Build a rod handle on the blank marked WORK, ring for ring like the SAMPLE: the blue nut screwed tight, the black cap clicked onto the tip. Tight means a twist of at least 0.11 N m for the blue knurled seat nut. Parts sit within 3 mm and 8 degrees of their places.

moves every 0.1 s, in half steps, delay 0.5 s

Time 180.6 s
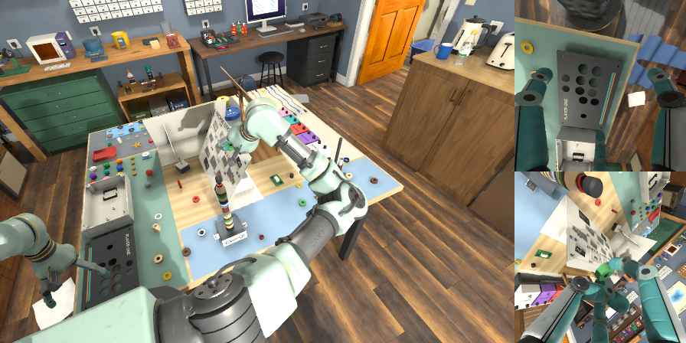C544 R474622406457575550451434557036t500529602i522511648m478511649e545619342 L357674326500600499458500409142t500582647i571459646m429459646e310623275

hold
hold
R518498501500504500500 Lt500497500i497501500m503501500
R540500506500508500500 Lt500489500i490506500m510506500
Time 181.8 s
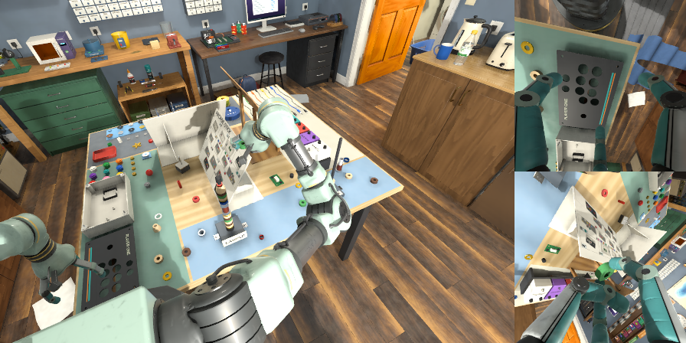C544 R486623408462576553456434562036t500529602i522511648m478511649e540630343 L357674326500600499458500409119t500568647i558466647m442466647e310623275

R632506528502530498500e503508492 Lt500491500i490506494m510506494
R632508526502528498500e500504498 Lt500491500i489506490m510506490
R630506526500528500500e496500504 Lt500491500i489506488m511506488
R630506528500530500500e495494508 Lt500489494i496502494m504502494
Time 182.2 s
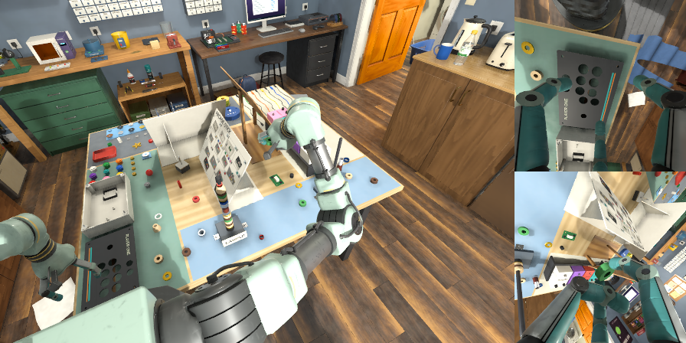C544 R509625414471576559467434568036t500529602i522511648m478511649e545632337 L357674326500600500458500409095t500561647i546474647m454474647e310623275

R628506528500530500500e495486512 Lt500488491i497502496m504502496
R626504526502528498500e497480514 Lt500488488i498501498m502501498
R616504523500526498500e499474514 Lt500491494
R601502520502524498500 Lt500495502i494503497m506503497
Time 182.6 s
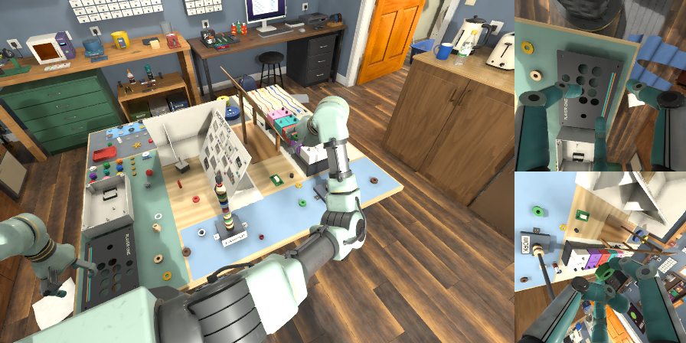C544 R535627420482575563480434573036t500529602i522511648m478511649e547633334 L357674326500600499458500409062t500548647i530483637m470483637e310623275

R577502515502518498500 Lt500502502i500500499m501500500
R553502511502512498500 Lt500499496
R532502506500508498500 Lt500499496i499500500m500501500
R518502501 Lt500496497i494504498m506504497
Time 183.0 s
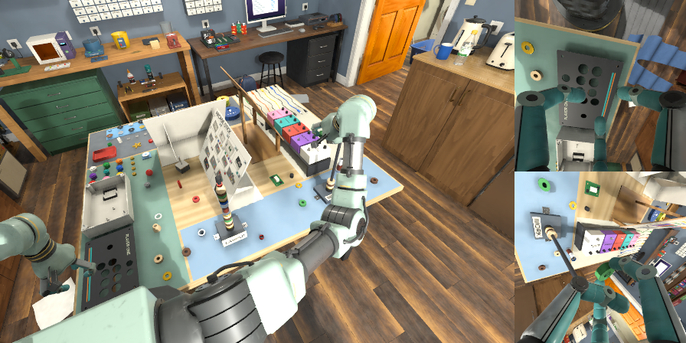C544 R557628425492576565492435575036t500529602i522511648m478511649e547630336 L357674326500600499458500409047t500533635i527485633m473485633e310623274

R510502499 Lt500500499i501500501m499500500
R502502498502502500500 Lt500500499m497498501
R500504496
R498504496
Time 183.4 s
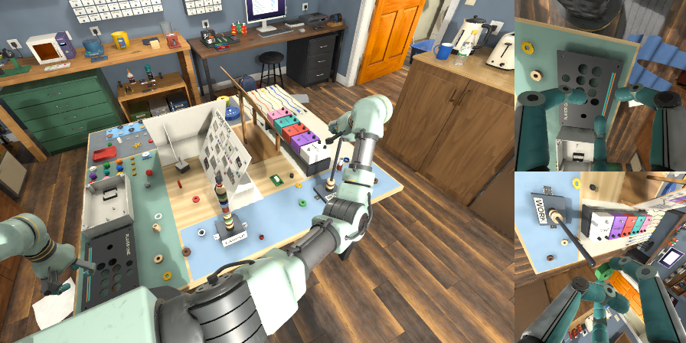C544 R568629428498576565498435576036t500529602i522511648m478511649e548626337 L357674326500600499458500409044t500532635i526485632m475485633e310623274

R500502496
R498502496
R498502496
R498502496
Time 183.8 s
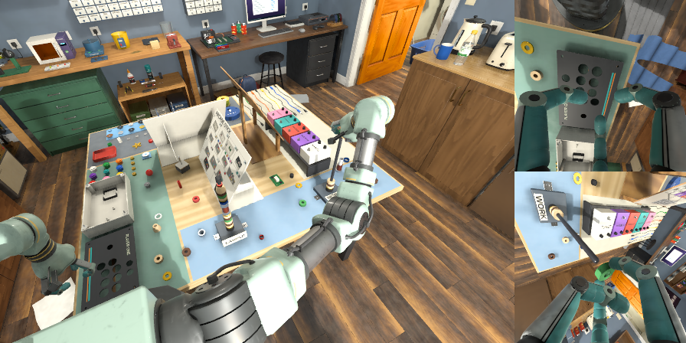C544 R570630429499576565499435576036t500529602i522511648m478511649e548626337 L357674326500600499458500409043t500530633i525486632m475486632e310623274

hold
hold
hold
hold
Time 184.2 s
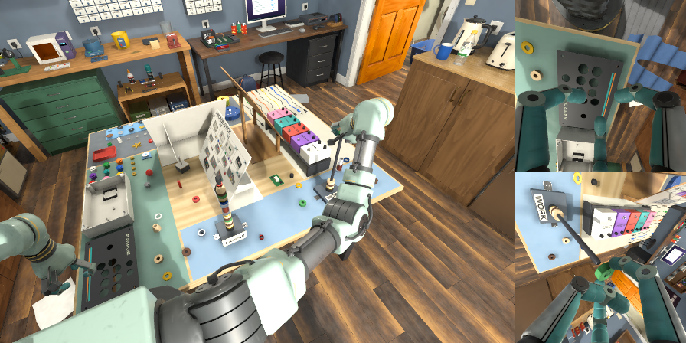C544 R570632428500575566500434575036t500529602i522511648m478511649e548627337 L357674326500600499458500409044t500530633i526485633m474485632e310623274

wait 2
R498506498
R498516498
R498524498
R500528496
R500538496
R500552496
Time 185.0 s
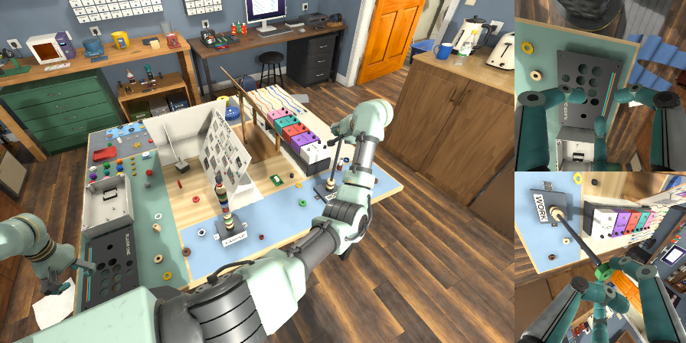C544 R570632428500575566500434575036t500529602i522511648m478511649e547627336 L357674326500600499458500409044t500530633i526485633m474485632e310623274

R500574496
R500590498
R500608498
R500614496e473558486
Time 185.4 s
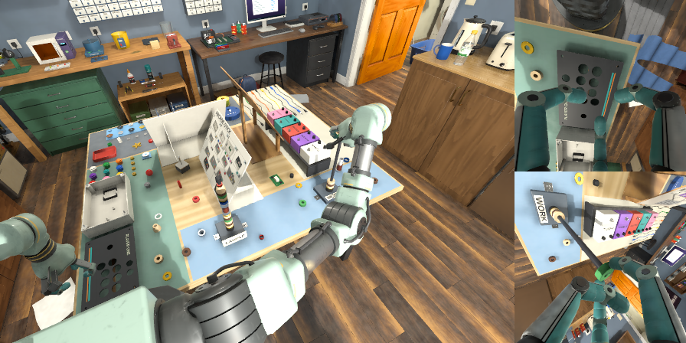C544 R570637429499575566500434575036t500529602i522511648m478511648e547631335 L357674326500600499458500409044t500530633i526485633m474485632e310623274

R500620496
R498620496
R500614496500500498500
R500606496
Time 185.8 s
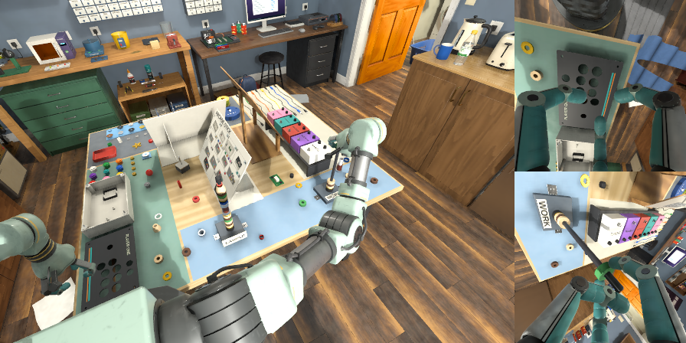C544 R570648429499575566500434575036t500529602i522510648m479511648e545637333 L357674326500600499458500409044t500530633i526485633m474485632e310623274

R500590496
R500572496
R498552496
R500536496
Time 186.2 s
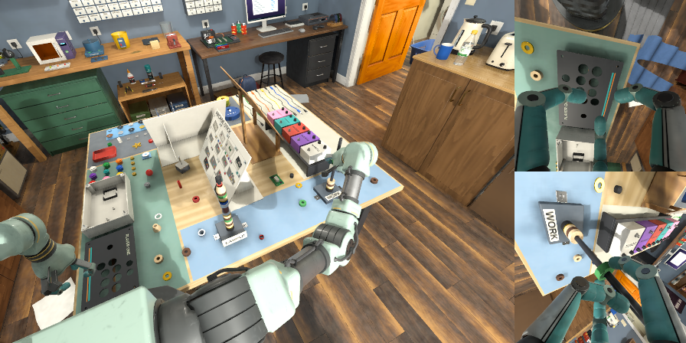C544 R570671429499575566500434575036t500529602i523510648m479511648e540648329 L357674326500600499458500409044t500530633i526485633m474485632e310623274

R500518498
hold
hold
hold
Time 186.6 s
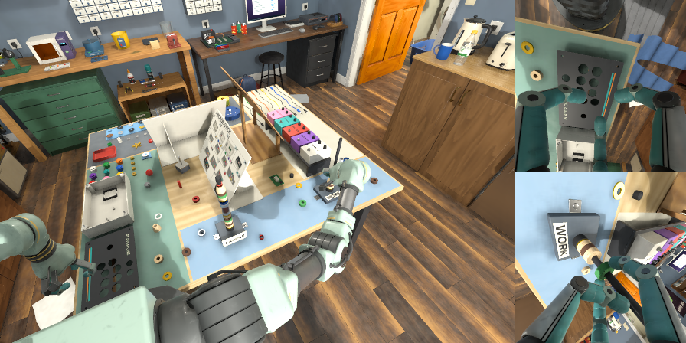C544 R570686429499576566499434575036t500529602i523510648m479511648e539652328 L357674326500600499458500409044t500530633i526485633m474485632e310623274

Ri505503500m495503500
Ri504502499m496502499
Ri504502499m496502499
Ri505503500m495503500
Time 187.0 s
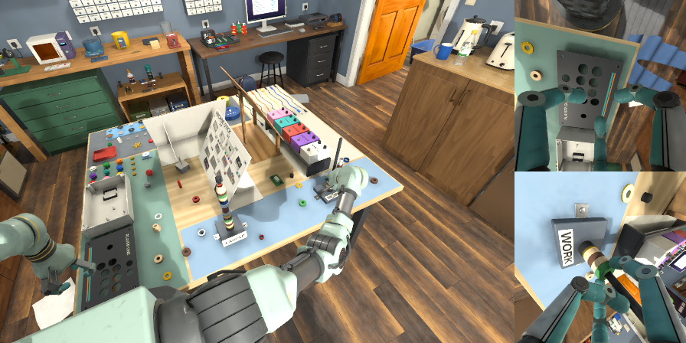C544 R570691429500575566499434575036t500529602i523510648m479511648e538653328 L357674326500600499458500409044t500530633i526485633m474485632e310623274

R498494496i505504500m495503500
Ri504504500m495503500
Ri502503499m497503499
Rm498502499
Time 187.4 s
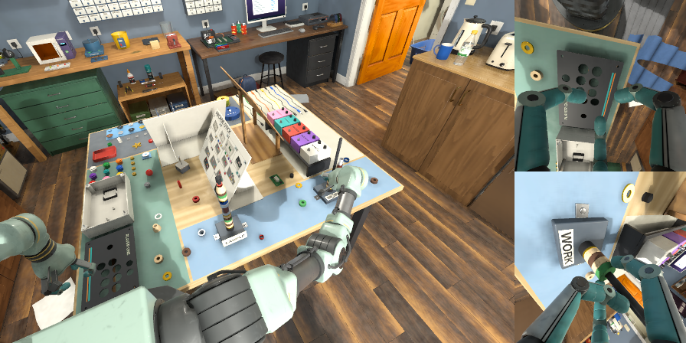C544 R571691429500576565499435576040t500529602i526512647m476513648e538653328 L357674326500600499458500409044t500530633i526485633m474485632e310623275

hold
Ri500501500
hold
hold
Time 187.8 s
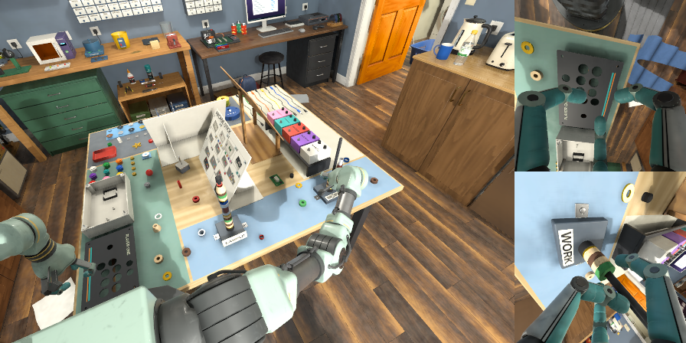C544 R570691429500576566499434576049t500529602i531516647m471516648e538653328 L357674326500600499458500409044t500530633i526485633m474485632e310623274

hold
Re520488493
Re535480486
Re545470481
Re541468485
Re539464488
Re532468492
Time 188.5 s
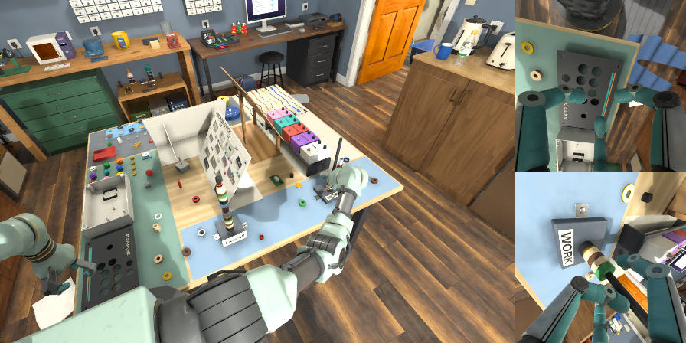C544 R570691429500576566499434576051t500529602i531518647m469517647e538652327 L357674326500600499458500409044t500530633i526485633m474485632e310623274

hold
hold
hold
hold
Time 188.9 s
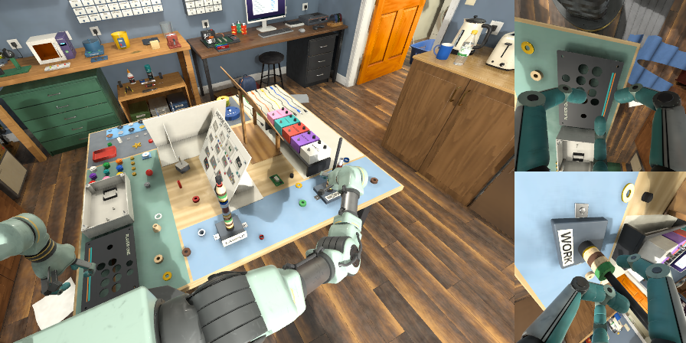C544 R570691429500576565499435576051t500529602i531518647m469517647e544649324 L358674326500600500458500409044t500530633i526485633m474485632e310623274

R499492476
R497488454
R491484426
R478484411500496500500
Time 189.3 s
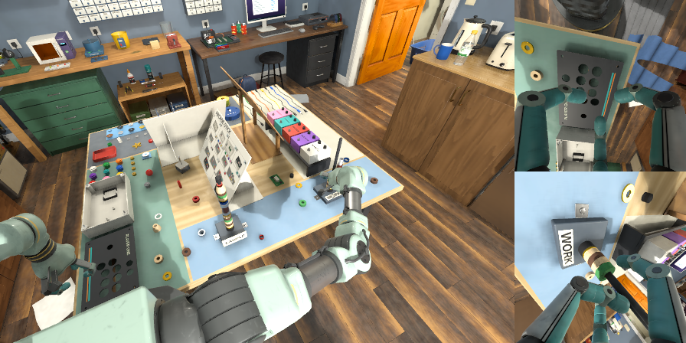C544 R570691429500576565499435576051t500529602i531518647m469517647e549645323 L357674326500600499458500409044t500530633i526485633m474485632e310623274

R448488411500492500500
R415494419500488500500
R389502429500484502500
R378504433500482502500e492536440
R376504434500482502500e489536449
